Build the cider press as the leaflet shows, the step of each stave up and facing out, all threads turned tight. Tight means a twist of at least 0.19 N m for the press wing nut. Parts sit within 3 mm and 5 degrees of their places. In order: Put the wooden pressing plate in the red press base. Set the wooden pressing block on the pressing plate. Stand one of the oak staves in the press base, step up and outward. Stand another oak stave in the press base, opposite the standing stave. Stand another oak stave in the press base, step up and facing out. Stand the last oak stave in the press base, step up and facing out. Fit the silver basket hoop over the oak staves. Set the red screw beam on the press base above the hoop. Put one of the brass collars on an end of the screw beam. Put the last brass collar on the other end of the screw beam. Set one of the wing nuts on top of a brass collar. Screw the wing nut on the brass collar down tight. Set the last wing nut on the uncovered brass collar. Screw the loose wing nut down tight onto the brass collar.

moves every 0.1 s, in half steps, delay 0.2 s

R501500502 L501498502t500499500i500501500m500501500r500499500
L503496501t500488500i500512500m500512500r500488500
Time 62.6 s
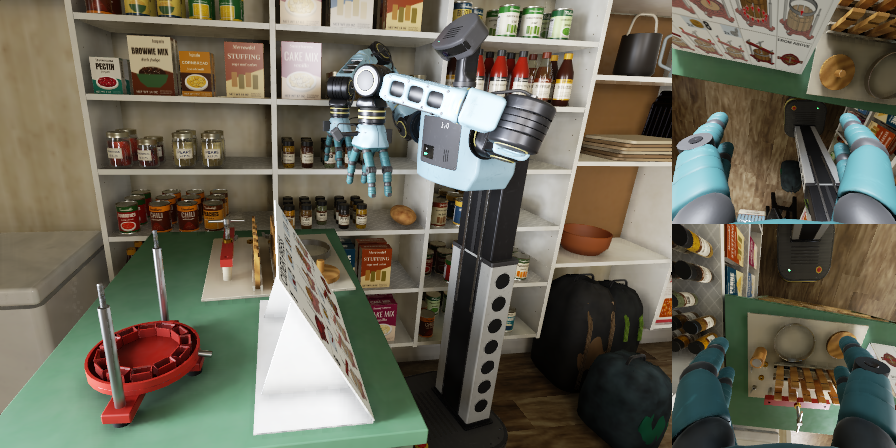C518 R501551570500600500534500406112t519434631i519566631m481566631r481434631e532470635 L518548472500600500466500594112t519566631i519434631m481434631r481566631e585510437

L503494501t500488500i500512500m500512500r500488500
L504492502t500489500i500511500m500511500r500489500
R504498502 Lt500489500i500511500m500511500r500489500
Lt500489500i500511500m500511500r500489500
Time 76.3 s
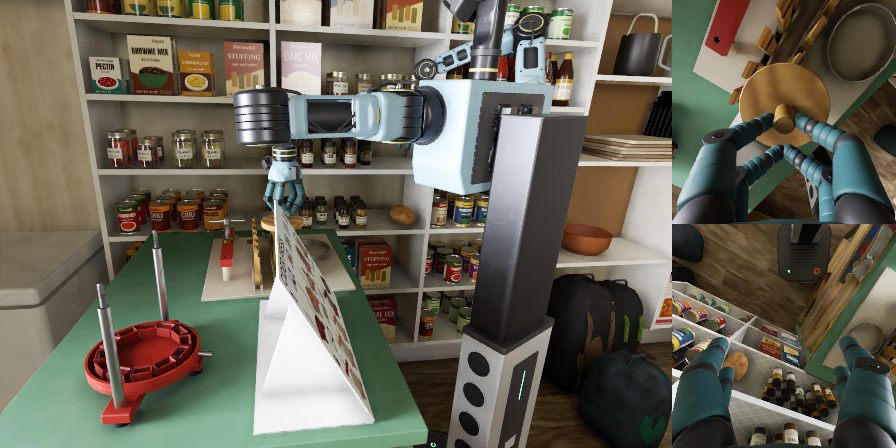C518 R565536577500600500420500440112t519434631i519566631m481566631r481434631e637456567 L466573499501600501569499572015t519516630i519485630m481495627r481505627e470510422

Re500504500 L426458384498484501500e554508434
L436458377498484501500e558512436
L447460372498484501500
L452460368498484501500i500530484m500518489r500482489
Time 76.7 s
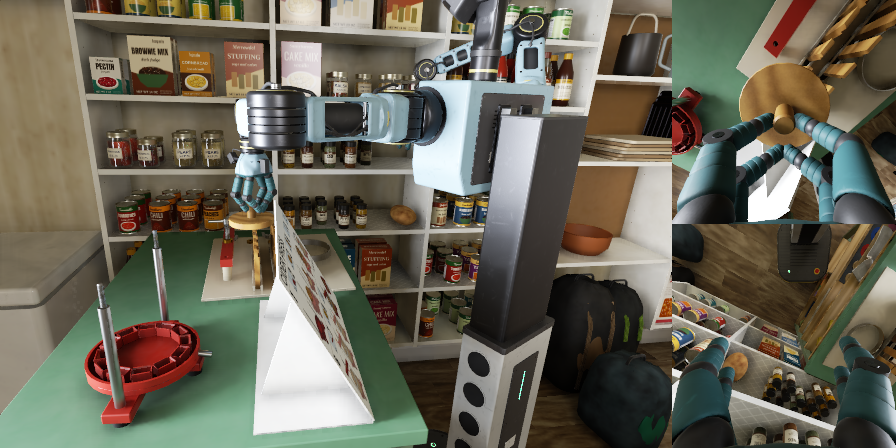C518 R565536577500600500420500440112t519434631i519566631m481566631r481434631e637456567 L450566482501600501563499578015t519516630i519485630m481495627r481505627e478510410

L453460367498484501500t500482492
L455458366498484501500
L455458366498486501500i500529484e541508472
L455458366498486501500e535506476
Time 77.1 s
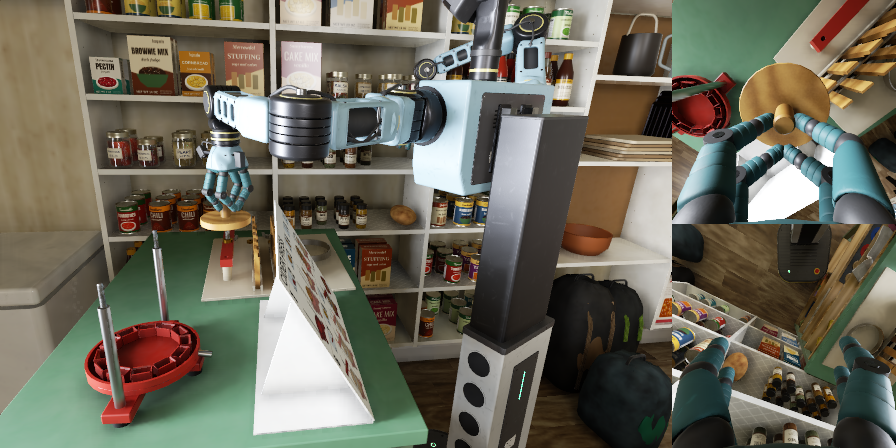C518 R565536576500600500420500440112t519434631i519566631m481566631r481434631e637456567 L441560461501600501555499584015t519516630i519485630m481495627r481505627e489512401

Re497498499 L458460367498484501500e528496484
L458460367498484501500e521480485
Re497494499 L458458367498484501500e514464493
L455460366498486501500e508462497
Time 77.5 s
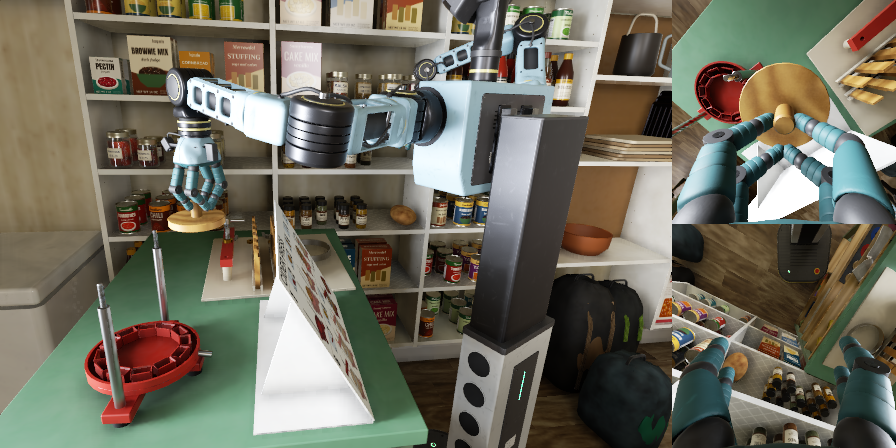C518 R565536577500600500420500440112t519434631i519566631m481566631r481434631e637456567 L433553439501600501548498588015t519516630i519485630m481495627r481505627e495512396

L457470372498486501500e501462502
L462488383497486502500e493474505
L469520405497488502500e493486505
L478560433497488502500
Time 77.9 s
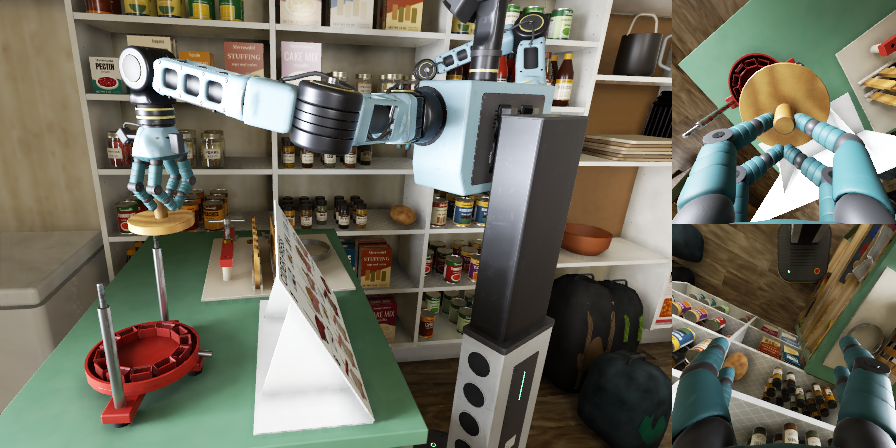C518 R565536577500600500420500440112t519434631i519566631m481566631r481434631e637456567 L425547417501600502540498592015t519516630i519485630m481495627r481505627e497507395

L489596459498486501500
L495620479498486501500
L502634492498484501500
L503642498498484501500e492524503
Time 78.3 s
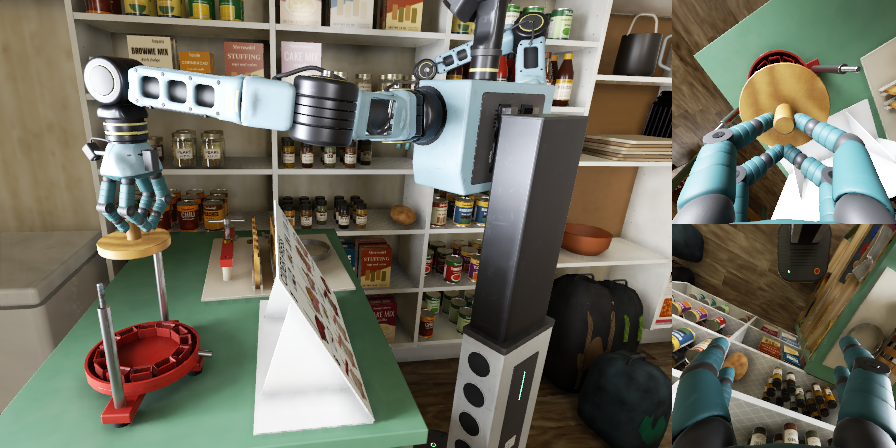C518 R565536577500600500420500440112t519434631i519566631m481566631r481434631e637456567 L420555404501600501533499594015t519516630i519485630m481495627r481505627e496506396

L504642499498486501500e486526507
Re499502498 L504640499498486501500e479528515
L504622499499486503500e477522516
L504594499499490503500e479518515
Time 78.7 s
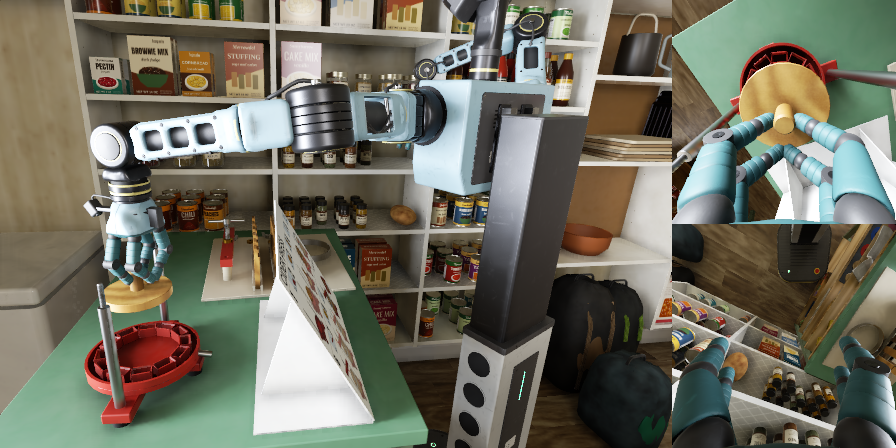C518 R565536577500600500420500440112t519434631i519566631m481566631r481434631e637456567 L420578403501600501525499597015t519516630i519485630m481495627r481505627e495509396

L504560499499494503500
L503530498
hold
hold
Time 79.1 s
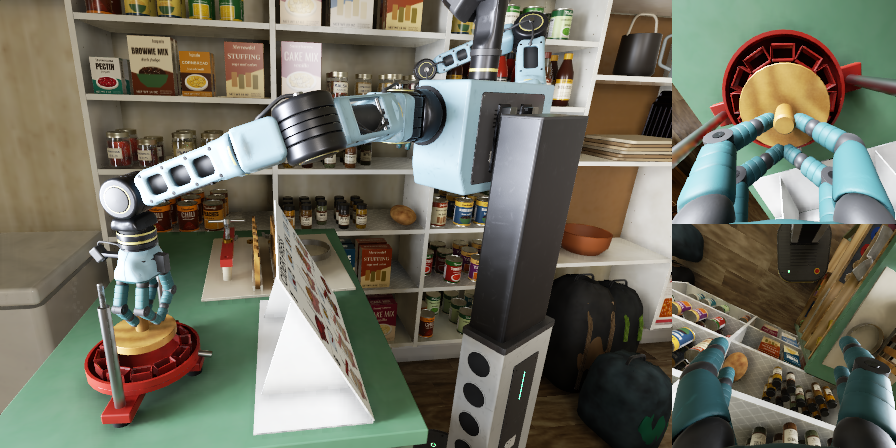C518 R565536577500600500420500440112t519434631i519566631m481566631r481434631e637455567 L420596403501600500518499598015t519516630i519485630m481495627r481505627e491512399

hold
hold
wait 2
L504496502
Lt500482493i500530483
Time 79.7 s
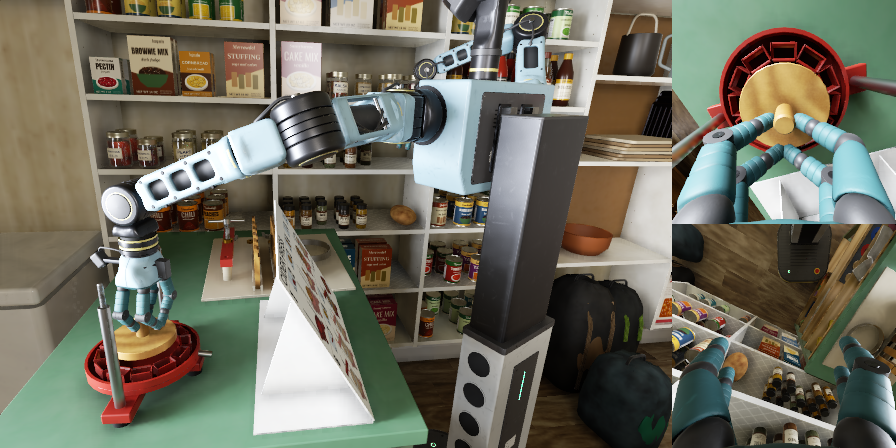C518 R565536577500600500420500440112t519434631i519566631m481566631r481434631e637455567 L420598403500600500518500598015t519516630i519485630m481495627r481505627e491512399

hold
hold
L504506499t500483493i500529484m500517490r500483490
L506514498499500503500
L504524499i500528485m500516491r500484491
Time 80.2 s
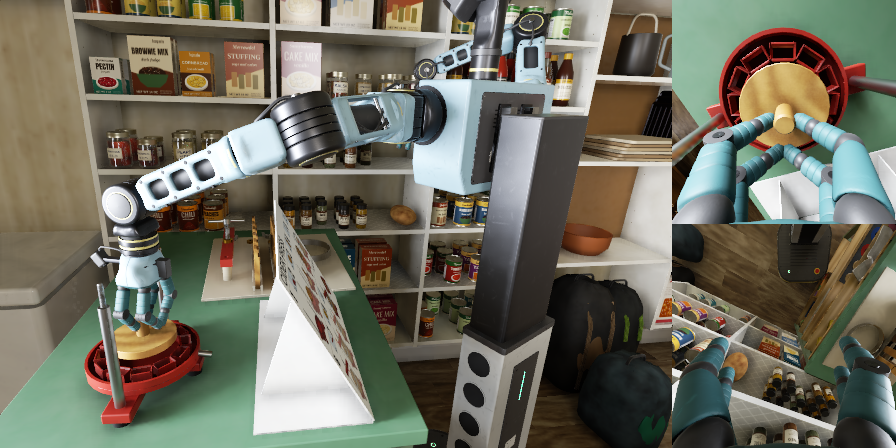C518 R565536577500600500420500440112t519434631i519566631m481566631r481434631e637455567 L420598403500600500518500598015t519516630i519485630m481495627r481505627e491512399

L504528499
L504528499t500484494m500515491r500485491
L503524498i500527485
L502516499i500527486
